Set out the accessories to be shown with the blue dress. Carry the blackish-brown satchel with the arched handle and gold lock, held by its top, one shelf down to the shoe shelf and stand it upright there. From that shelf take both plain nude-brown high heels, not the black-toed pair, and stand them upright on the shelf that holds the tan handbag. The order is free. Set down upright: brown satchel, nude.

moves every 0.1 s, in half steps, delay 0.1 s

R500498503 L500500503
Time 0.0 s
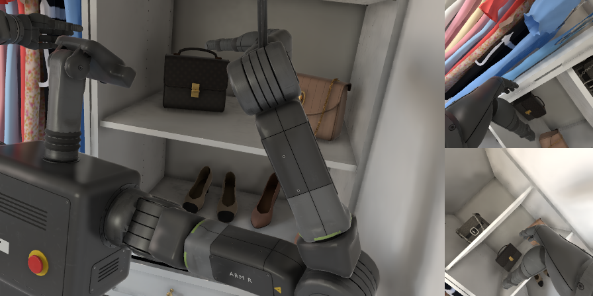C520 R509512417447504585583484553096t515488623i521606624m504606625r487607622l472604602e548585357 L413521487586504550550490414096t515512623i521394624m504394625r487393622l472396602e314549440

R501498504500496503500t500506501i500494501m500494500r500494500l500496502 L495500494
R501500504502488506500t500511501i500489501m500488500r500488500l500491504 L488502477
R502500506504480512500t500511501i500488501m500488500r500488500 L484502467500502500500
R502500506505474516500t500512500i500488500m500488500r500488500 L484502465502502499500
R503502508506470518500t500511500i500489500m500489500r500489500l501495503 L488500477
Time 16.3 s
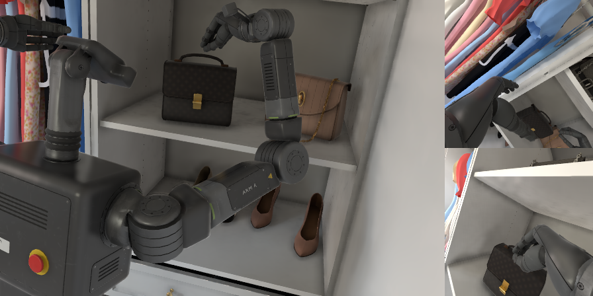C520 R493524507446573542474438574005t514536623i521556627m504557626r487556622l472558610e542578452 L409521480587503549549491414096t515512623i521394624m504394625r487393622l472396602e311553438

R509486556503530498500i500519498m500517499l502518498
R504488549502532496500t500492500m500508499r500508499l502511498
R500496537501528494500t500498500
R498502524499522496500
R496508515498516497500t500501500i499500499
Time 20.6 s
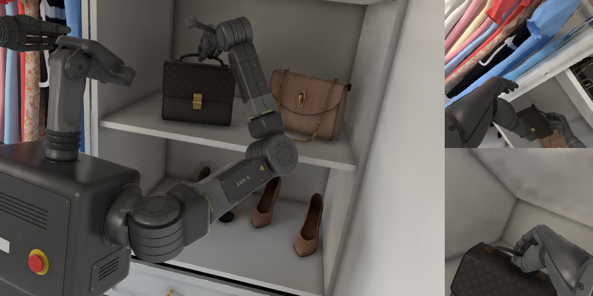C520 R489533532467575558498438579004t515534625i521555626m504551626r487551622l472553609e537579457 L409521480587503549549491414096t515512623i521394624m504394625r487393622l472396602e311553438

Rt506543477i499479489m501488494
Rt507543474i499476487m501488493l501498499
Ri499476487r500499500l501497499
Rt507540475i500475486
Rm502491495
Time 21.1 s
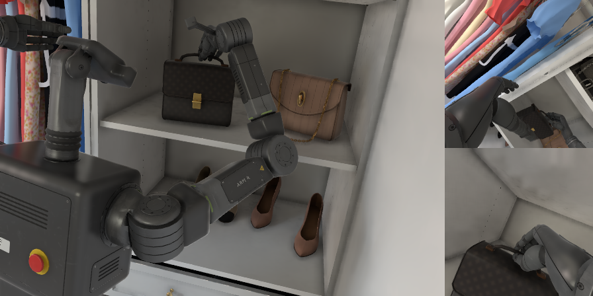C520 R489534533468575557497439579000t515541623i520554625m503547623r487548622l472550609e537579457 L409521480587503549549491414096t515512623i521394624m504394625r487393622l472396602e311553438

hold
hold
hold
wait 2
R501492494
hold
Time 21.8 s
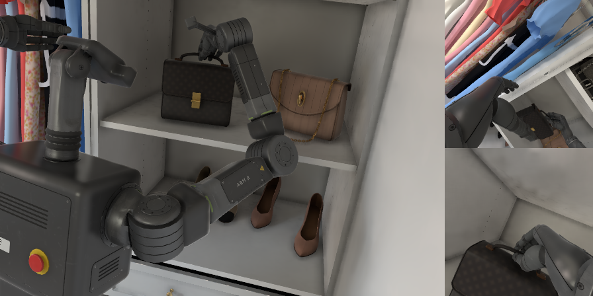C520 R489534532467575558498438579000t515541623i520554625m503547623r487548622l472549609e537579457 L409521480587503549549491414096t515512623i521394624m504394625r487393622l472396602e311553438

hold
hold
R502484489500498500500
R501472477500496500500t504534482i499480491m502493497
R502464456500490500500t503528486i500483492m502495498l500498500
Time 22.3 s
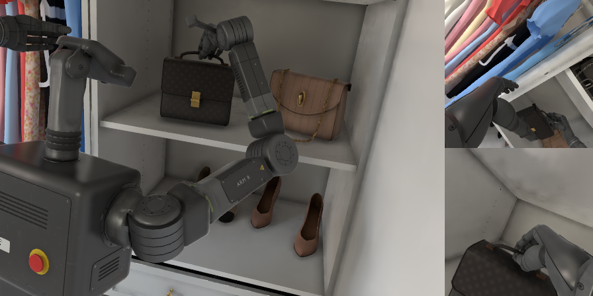C520 R489532531467575557497438579000t515541623i520554625m503547624r487548622l472549609e537578457 L409521480587503549549491414096t515512623i521394624m504394625r487393622l472396602e311553438

R504464438500484500500t502525489i499485494m501496499
R508464420500478500500t501523490i496487494m500496498
R511472407500472500500t500523490i494489495m499498498
R514480401500470500500t500521492i498487494l501498499
R515484399498470501500t500519493m500498499
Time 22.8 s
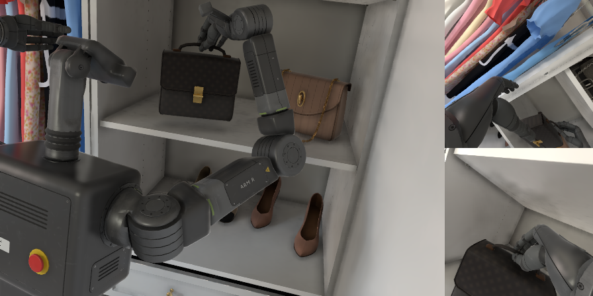C520 R490525512457575550482438576000t516540624i521555625m504548624r487548622l472548609e540575453 L409521480587503549549491414096t515512623i521394624m504394625r487393622l472396602e311553438

R514488401498468501500t501518493i499487495
R514492401499468498500i499488495
R517498401499468498500m500498499
R519500401500468500500t501518493
R521504403498468501500e519514476
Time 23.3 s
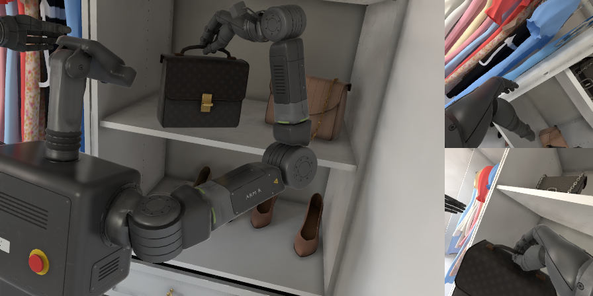C520 R493523484445575536461438568000t515539624i520554625m504548625r487548622l472548609e546578447 L409521480587503549549491414096t515512623i521394624m504394625r487393622l472396602e311553438

R522506405497468500500i500489495
R521508410497470500500t501517493
R519510421498472501500
R517508438498476501500m500499499
R512506456499482498500
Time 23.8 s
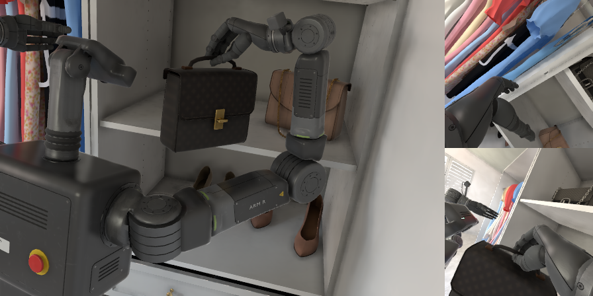C520 R498526460436574521445438556000t515539624i521554625m504548625r487548622l472548609e550582442 L409521479587503549549491414096t515512623i521394624m504394625r487393622l472396602e311553438

R505502479
R501498494
hold
hold
hold
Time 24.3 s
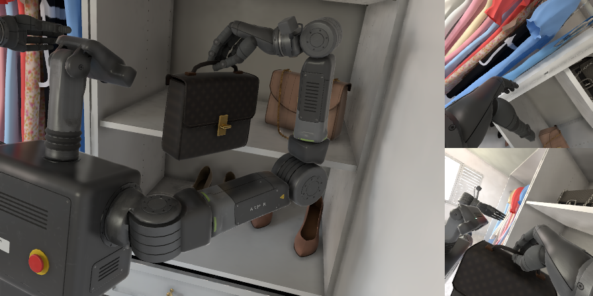C520 R499527455436575517441438553000t515539624i522554625m504548624r487548622l472548609e551583441 L409521479587503549549491414096t515512623i521394624m504394625r487393622l472396602e311553438

hold
R498496504
R498498504t500517494i499490496m500499500l502499499
R498498504
hold
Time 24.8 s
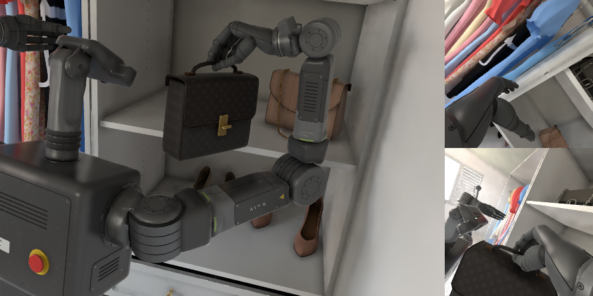C520 R499528456436575517441438553000t515538624i522554625m504548625r487548622l473548609e551583441 L409521479587503549549491414096t515512623i521394624m504394625r487393622l472396602e311553438

hold
hold
R499520498
R498546497
R496574495
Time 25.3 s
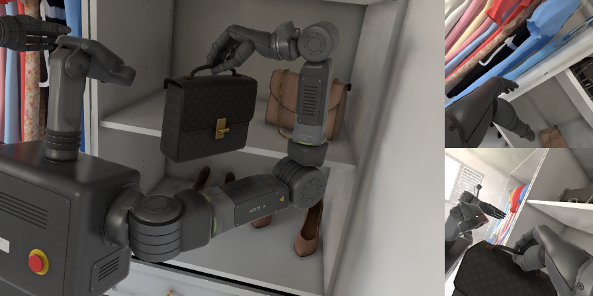C520 R499531456436575517441439553000t515539624i522554625m504548625r487548622l473548609e551585441 L409521479587503549549491414096t515512623i521394624m504394625r487393622l472396602e311553438

R496588495
R495600496
R493606498500500500500
R493610500500502500500e489614475
R492608503e479612475
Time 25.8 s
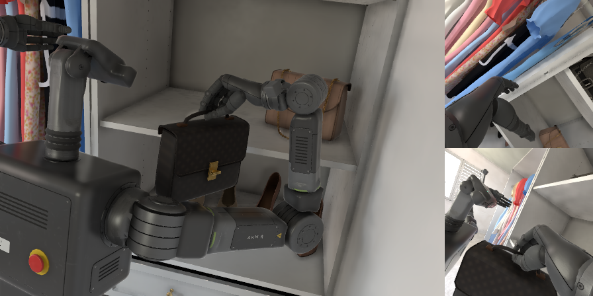C520 R497558455436575517442438553000t515538624i522554625m504548625r487548622l473548609e553610436 L409521479587503549549491414096t515512623i521394624m504394625r487393622l472396602e311553438

R493606508499504498500e471610474
R494604512499504498500e463604470
R491604519499506498500e453604470
R490604527499508498500e445600469
R488600538499510498500e449590451
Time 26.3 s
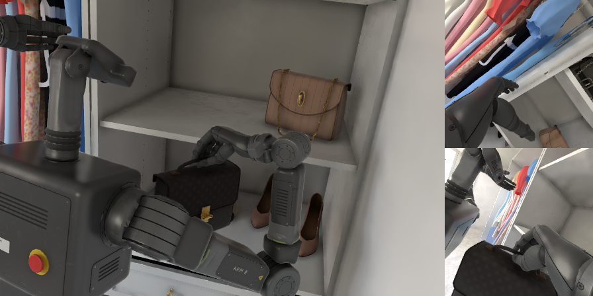C520 R495588458437575520445438556000t515539624i522554625m504548625r487548622l473548609e544640429 L409521479587503549549491414096t515512623i521394624m504394625r487393622l472396602e311553438

R488592548499512498500e455574439
R486584562499516498500t501518493l501499500e454562454
R482572573500518500500e446552480
R478562585500522500500e446544497
R476550592502526499500e452532508
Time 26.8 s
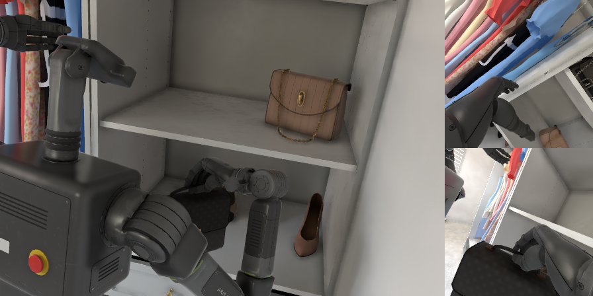C520 R491612474440575528453438563000t515539624i522554625m504548625r487548622l473549609e529660417 L409521479587503549549491414096t515512623i521394624m504394625r487393622l472396602e311553438

R473540599502528499500e455524520
R472530600502530499500e458518528
R468526602500534500500e453516534
R466522599500536500500e447516536
R463522599502538499500e457510529
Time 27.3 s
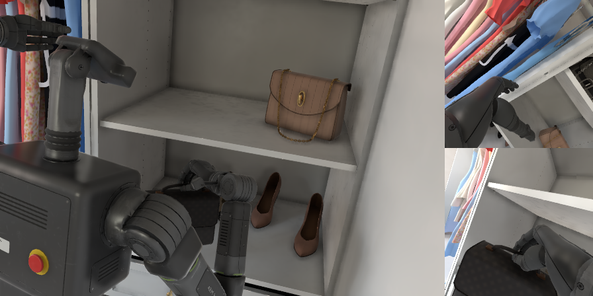C520 R484623501450575543472439574000t515539624i522554625m504548625r487548622l473549609e516667422 L409521480587503549549491414096t515512623i521394624m504394625r487393622l472396602e311553438

R464524593502536499500e481502519
R470528577502532499500e500498507
R478530558503526500500e504500502
R486526538503518500500e495506496
R492524523501510502500
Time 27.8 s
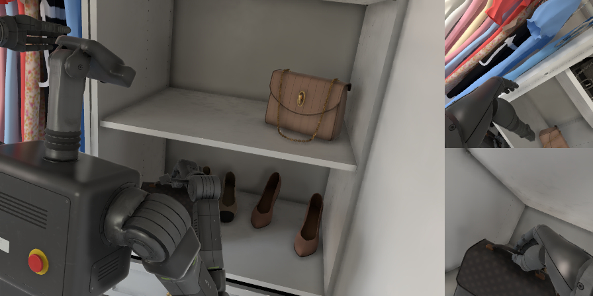C520 R476633521465576555493439579000t515539624i522554625m504548625r487548622l473549609e511669426 L409521480587503549549491414096t515512623i521394624m504394625r487393622l472396602e311553438

R495518511
R498516504500502500500
R501506502
hold
hold
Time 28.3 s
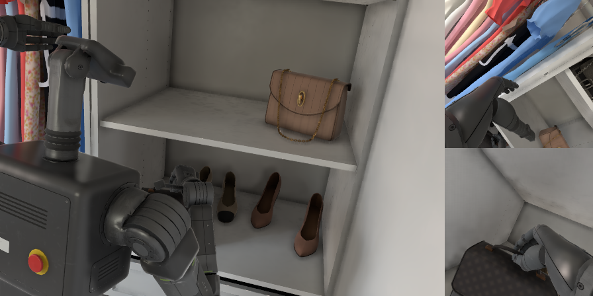C520 R475638524466575556495439579000t515539624i522554625m504548625r487548622l473549609e508671424 L409521480587503549549491414096t515512623i521394624m504394625r487393622l472396602e311553438

hold
hold
R503496498
R505496496
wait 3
R503500500
R503502500t502517493l500498499
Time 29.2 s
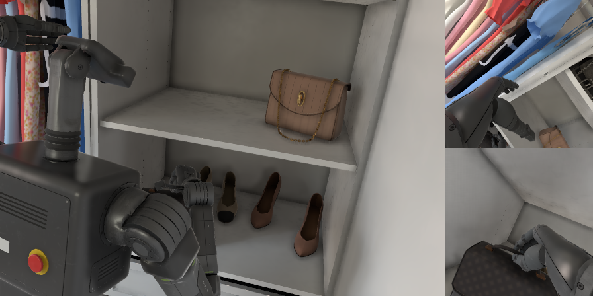C520 R476638524466575557495439579000t515539624i522554625m504548625r487548622l473549609e508670423 L409521480587503549549491414096t515512623i521394624m504394625r487393622l472396602e311553438

hold
hold
hold
R500502500t500508497i499495498l501499500
R500500500t500499500i500499500m500501500l500501500
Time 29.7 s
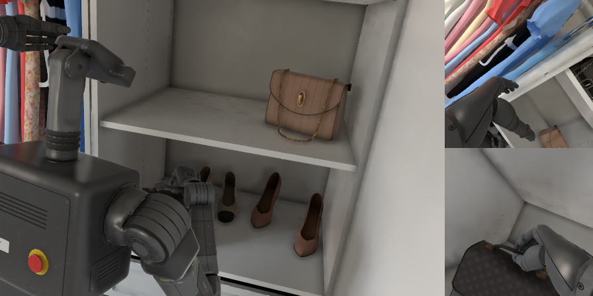C520 R476638524466575557495439579000t516540624i522555625m504548625r487548622l472548609e508671423 L409521480587503549549491414096t515512623i521394624m504394625r487393622l472396602e311553438

R500498500i500501500r500501500
R501496502t500498500i500501500m500502500r500502500l500501500
R502496499t500499500i500502500m500503500r500503500l499502500
R502494499t500498500i500503500m500503500r500504500l500503500
R502492496t500492500i500508500m500513500r500511500l499513500
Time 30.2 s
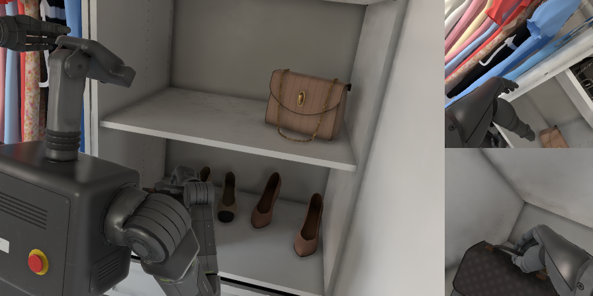C520 R475638524466575556495439579003t516536624i521558626m504551625r487550622l472550609e508670423 L409521480587503549549491414096t515512623i521394624m504394625r487393622l472396602e311553438

R502492496t500484500i500513500m500517500r500523501l499517501
R501494494t500484500m500517501r500518500l500519500
R501494494t500492500r500512499
R501492492t500499500m500505500l501507500
R503490488
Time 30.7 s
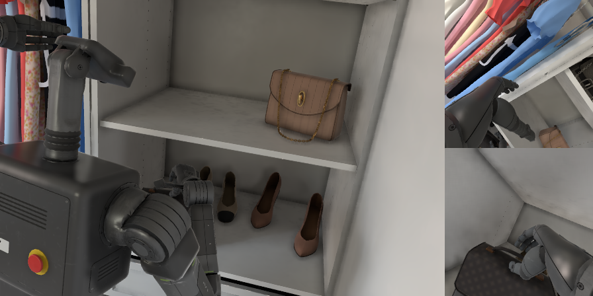C520 R475636522466575557495439579035t515521624i522571626m504570626r487571622l472572609e509670423 L409521479587503549549491414096t515512623i521394624m504394625r487393622l472396602e311553438

R501486482l500501500
R501482477
R500474473
R500470473
R500478483
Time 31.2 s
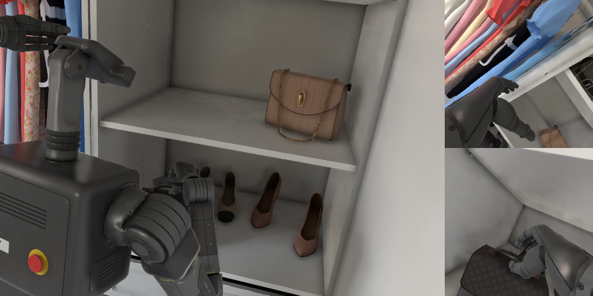C520 R475631516466575557495439579034t515522624i522571626m504571625r487572621l472573609e510670423 L409521479587503549549491414096t515512623i521394624m504394625r487393622l472396602e311553438

hold
hold
hold
hold
R524500499499504506500
R548500497497510512500
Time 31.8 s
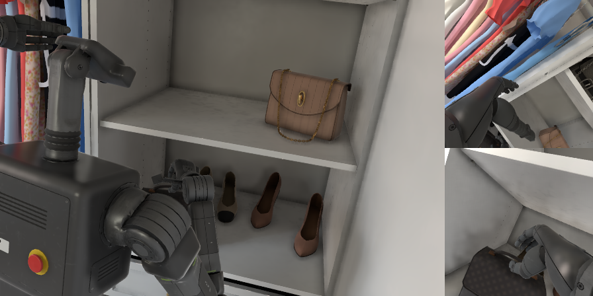C520 R475629515466575557496439579034t515522624i522571626m504571625r487572621l472573609e511669424 L409521479587503549549491414096t515512623i521394624m504394625r487393622l472396602e311553438

R571502495493514518500
R586504496491518522500
R599506497489520523500e514500475
R605506495491522524500e513498478
R605508495491522524500
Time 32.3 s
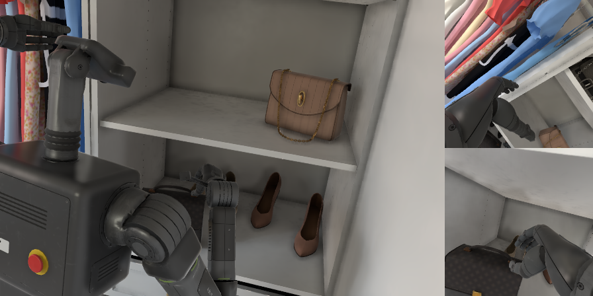C520 R497630513461573557519446582034t515522624i522571626m504571625r487572621l472573609e514669418 L409521479587503549549491414096t515512623i521394624m504394625r487393622l472396602e311553438

R604508496491524524500
R606508496492524523500
R605508498493524525500
R598508498495524524500
R589508497495522521500
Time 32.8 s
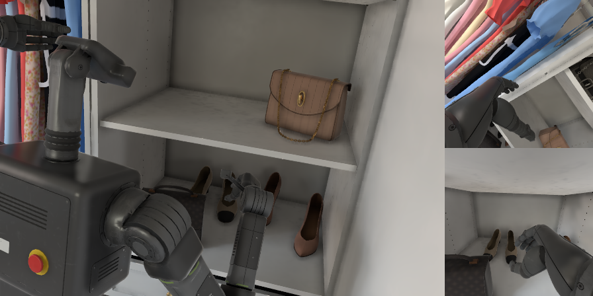C520 R524632512458567561547459578034t515522624i522571626m504571625r487572621l472573609e519668413 L409521479587503549549491414096t515512623i521394624m504394625r487393622l472396602e311553438

R570506498497518517500e502498503
R549504499499512513500
R526502501
hold
R501500502500502500500
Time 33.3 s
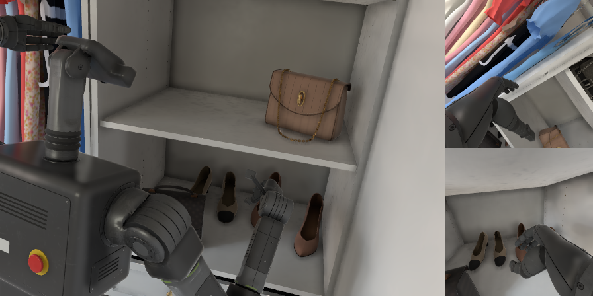C520 R538633512457563565560466573034t515522624i522571626m504571625r487572621l472573609e520667413 L409521479587503549549491414096t515512623i521394624m504394625r487393622l472396602e311553438

hold
hold
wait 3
R498500501
hold
R500500503
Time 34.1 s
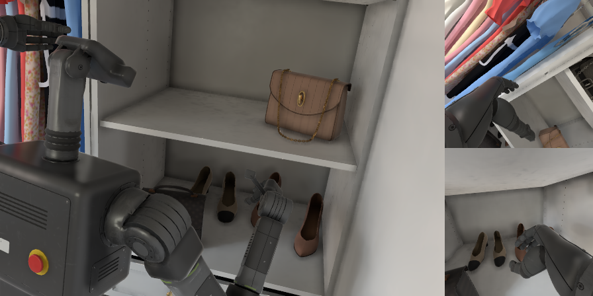C520 R538633512457563565561466572034t515522624i522571626m504571625r487572621l472573609e520667413 L409521479587503549549491414096t515512623i521394624m504394625r487393622l472396602e311553438

hold
R501500502
R501506502 L502504503
R501520502497500500500e516512488 L503516508e503518498
R501538502e528528484 L504532509498500501500e507540500
R502552503498500501500e529542482 L504546509e508554504
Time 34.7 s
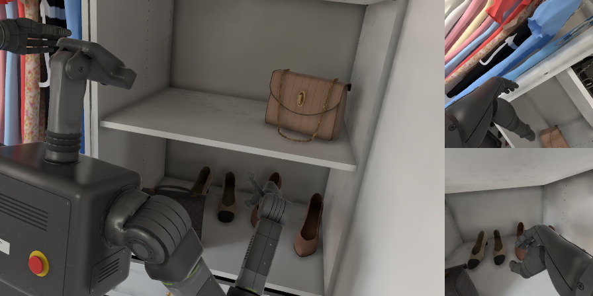C520 R538636512458564564560467573034t515522624i522571626m504571625r487572621l472573609e521668412 L409524480587503549549491414096t515512623i521394624m504394625r487393622l472396602e311554437

R504556505e523544481 L503554508e505558506
R500552503e520542483 L502552506e505556506
R498544501e520542490 L501544502e507552510
R500536500e522540496 L500536500e508550511
R503536500e524540495 L500536500e508552511
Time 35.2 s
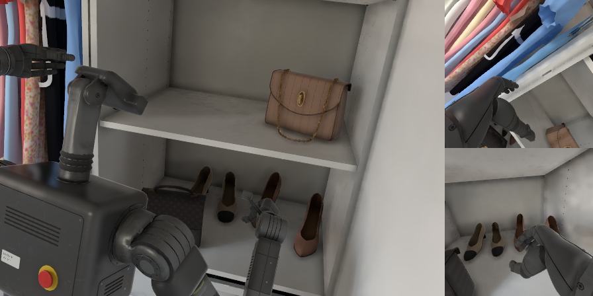C520 R538651512457564564561468573034t515522624i522571626m504571625r487572621l472573609e527680408 L410537481587504549549490414096t515512623i521394624m504394625r487393622l472396602e313569439

R500536500e524540495 L500538500e509554509
R499538498e527540493 L498538497e509558509
R499526498e534536495 L497530492e511556509
R499508498502500499500e536522499 L496516491502500499500e512544503
R499496498e525504497 L497502492
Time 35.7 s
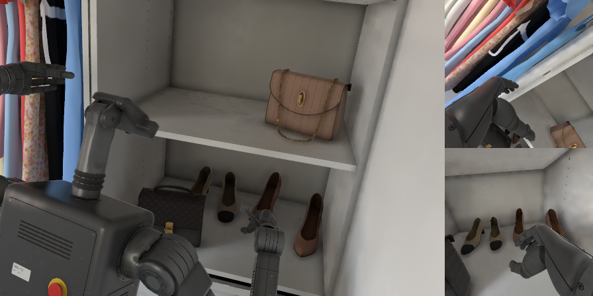C520 R538659512457564564561468573034t515522624i522571626m504571625r487572621l472573609e534690406 L410547480587504549549491414096t515512623i521394624m504394625r487393622l472396602e315584442

Re508496494 L496498495
hold
hold
hold
R512496506497506502500t500495500i499505500m500505500r500505500l500506500
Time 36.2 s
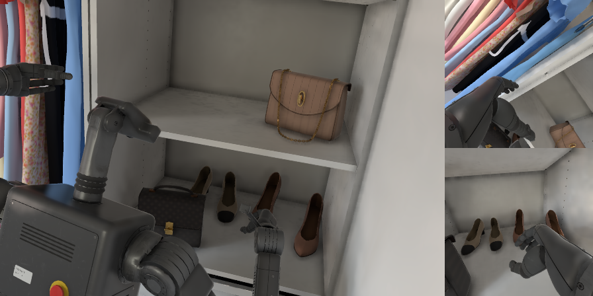C520 R538659512458564565560467572034t515522624i522571626m504571625r487572621l472573609e537690406 L409547479587503549549491414096t515512623i521394624m504394625r487393622l472396602e316586442

R523492511492514506500t500490500i499511500m500511500r500511500l501508500
R533488515487522507500t500485500i500516500m500515500r500515500l500516500
R542486517486530508500t500482500i500518500m500517500r500517500l500514499
R547484518485534511500t500486500i500513500m500513500r500513500l500510498
R548484519487536509500l500506498
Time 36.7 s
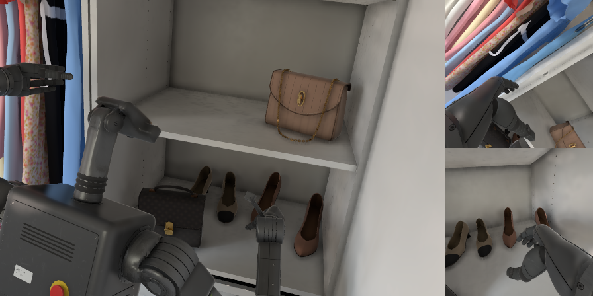C520 R546656515466567566575477562069t515505624i521590626m504589625r487590622l472591609e541688413 L409547480587503549549491414096t515512623i521394624m504394625r487393622l472396602e316586442

R547486520489536508500
R544488520490536507500l499504498
R544492520492538506500
R544492520494540505500
R541496520497540502500
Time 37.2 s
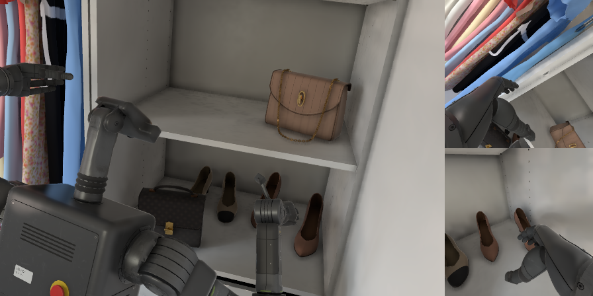C520 R560654521484572568593488535079t515499624i521594626m504594625r487594621l473593608e544683426 L409547480587503549549491414096t515512623i521394624m504394625r487393622l472396602e316586442

R538498519497538500500
R538502519499538498500 L499498498
R537504520502538496500
R540508521504540495500
R542510521505538494500
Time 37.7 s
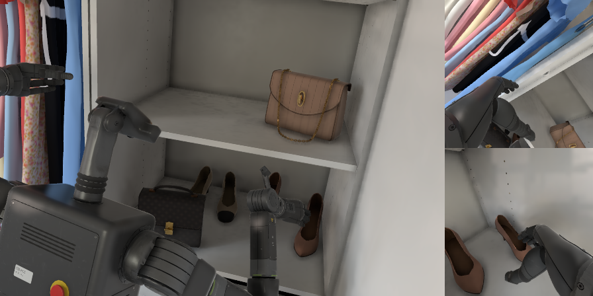C520 R571654526509572569599488500079t515499624i521594626m504594625r487595621l473592608e543680438 L409547480587503549549491414096t515512623i521394624m504394625r487393622l472396602e316586442

R546512523505538494500e489494533
R548514525507538493500e489492533
R548516525507534493500e488494531
R548518525507528493500e489494530
R542518521506520495500e494494522
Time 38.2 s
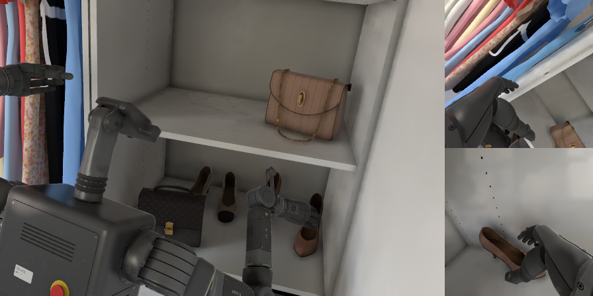C520 R585658533536567565593483467079t515499624i521594626m504594625r487595621l473592608e539679446 L409547480587503549549491414096t515512623i521394624m504394625r487393622l472396602e316586442

R534516517505512496500
R520508508
R506500501500502500500
hold
R499498498
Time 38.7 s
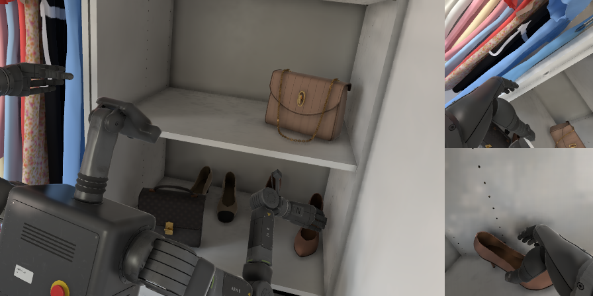C520 R592661536542565564589482459079t515499624i521594626m504594625r487595621l473592608e538678450 L409547480587503549549491414096t515512623i521394624m504394625r487393622l472396602e316586442

hold
hold
R499496496
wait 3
R509512513
R518526529500500497500
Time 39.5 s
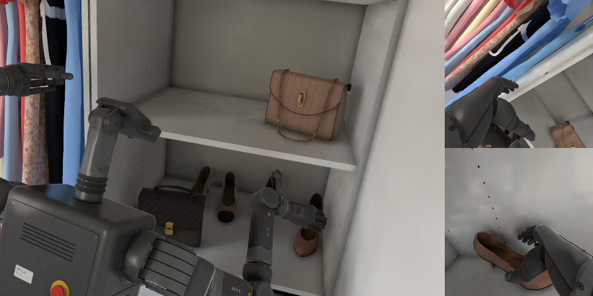C520 R592661536542565564589482459079t515499624i521594626m504594625r487595621l473592608e538678450 L409547480587503549549491414096t515512623i521394624m504394625r487393622l472396602e316586442

R517530534
R512526531
R508520524
R503516518
R501506509
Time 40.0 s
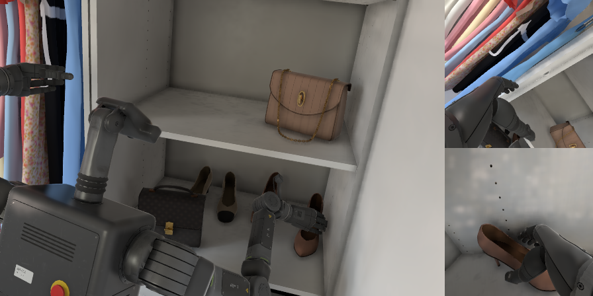C520 R596669544543564564589481459079t515499624i521594626m504594625r487595621l473592608e536677454 L409547480587503549549491414096t515512623i521394624m504394625r487393622l472396602e316586442

R501500502
hold
hold
R502498496t500505500i500497499m500495500r500495500l500494501
R503498498
R505498496t500505500i500496500m500495500r500495500
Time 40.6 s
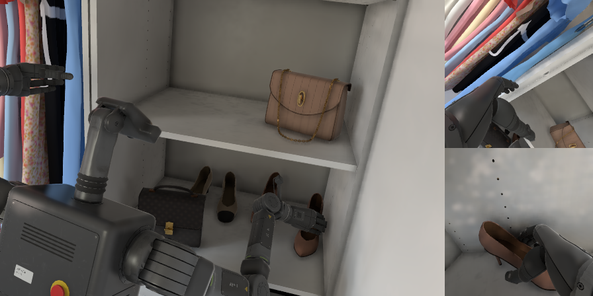C520 R596670545543564564589481459075t515502624i521592625m504592625r487592621l473588610e536677454 L409547480587503549549491414096t515512623i521394624m504394625r487393622l472396602e316586442

R503496498t500505500i500494500m500495500r500495500
R503498498t500505500i500494500m500495500r500495500l499507498
R503498498t500505500i500495500m500495500r500495500
R505498496t500505500i500495500m500495500r500495500
R505498496t500505500i500494500m500495500r500495500
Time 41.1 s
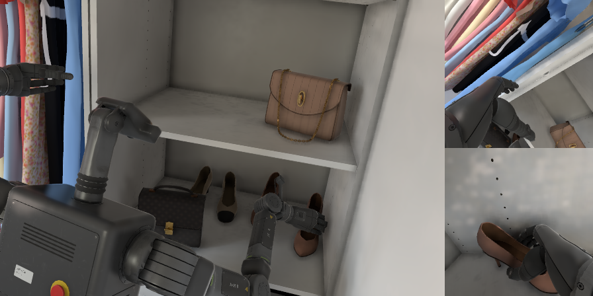C520 R597670545543564564589481459061t515509624i521584625m504584625r487585621l473588610e536676454 L409547480587503549549491414096t515512623i521394624m504394625r487393622l472396602e316586442

Rt500505500m500495500r500495500
Rt499500500i500495500m500499500r500495500
Rt500508500m500498500r500499500
Rt501527496i500488499m500494499r500497500l499500500
Rt503545487i500480496m500489497r500495499
Rt504548484i499476495m500487497r501493499l500499500
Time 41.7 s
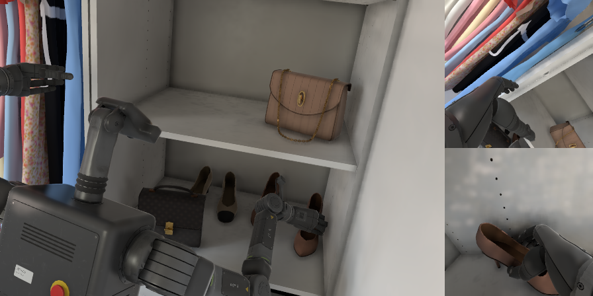C520 R598670544543564564589481459052t516513624i521579625m504581625r487581622l473588610e536676454 L409547480587503549549491414096t515512623i521394624m504394625r487393622l472396602e316586442

Rt503547483i499473493m501484496
Rt503545484i499471493m501483496r501492499
Rl499503499
R500496500r500492499
hold
R499494498
R493482493500498500500
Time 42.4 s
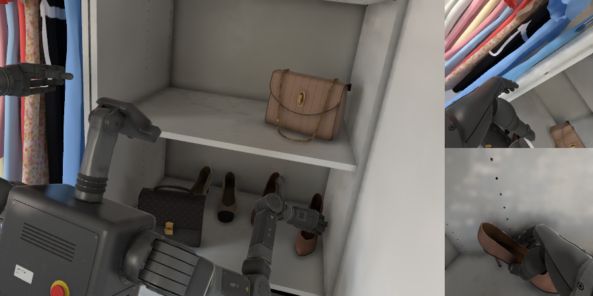C520 R598670545543564564589481459045t516517624i520577625m504578625r487578621l473584611e536676454 L409547480587503549549491414096t515512623i521394624m504394625r487393622l472396602e316586442

R485466486501496502500
R466454477500488503500e515500479
R448450469498478504500
R429452460498470504500
R420460457498464504500
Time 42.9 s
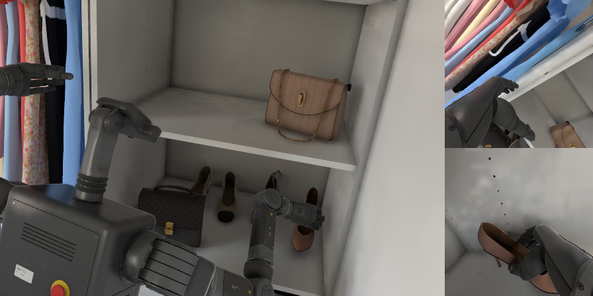C520 R591662540536565567593483467045t516517624i520577625m504578625r487578621l473584611e539677450 L409547480587503549549491414096t515512623i521394624m504394625r487393622l472396602e316586442

R418468455498462504500
R421472456498462504500e513512453
R422474457498460504500t502544484i500474493r501493499e515508452
R428474458498460504500e514506458
R431476459499460506500e511506460
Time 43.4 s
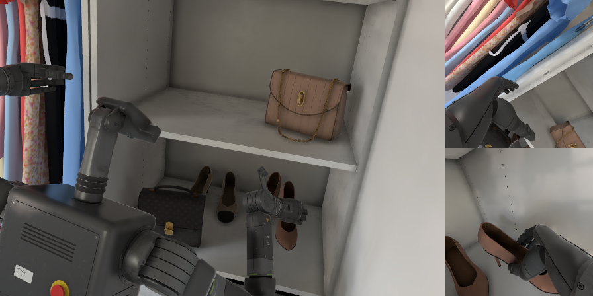C520 R569654529510567573599486500045t516517624i520577625m504578625r487578621l473584611e542681438 L409547480587503549549491414096t515512623i521394624m504394625r487393622l472396602e316586442

R435478461499460506500e512504462
R439478460500460503500
R442478460500460503500
R448478461501462504500
R449476460501460504500
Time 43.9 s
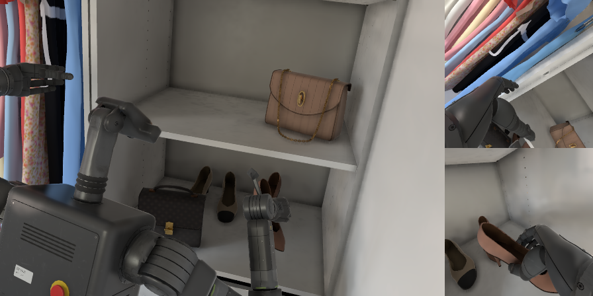C520 R551649519481567571593489535045t516517624i521577625m504578625r487578622l473584610e544682428 L409547480587503549549491414096t515512623i521394624m504394625r487393622l472396602e316586442

R452476461502460503500
R455474461502462503500
R455474458502462503500
R457472454504460505500
R457472454504460505500
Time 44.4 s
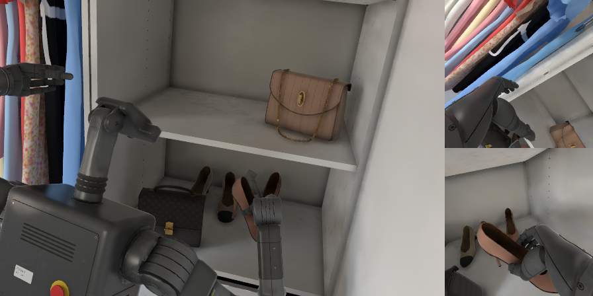C520 R538643508455565561575491565045t516517624i521577625m504578625r487578622l473585610e546682422 L409547480587503549549491414096t515512623i521394624m504394625r487393622l472396602e316586442

R458470452505462506500
R458468449505462506500
R459468446506462508500
R459464443504464509500
R458462439505464511500e501498509
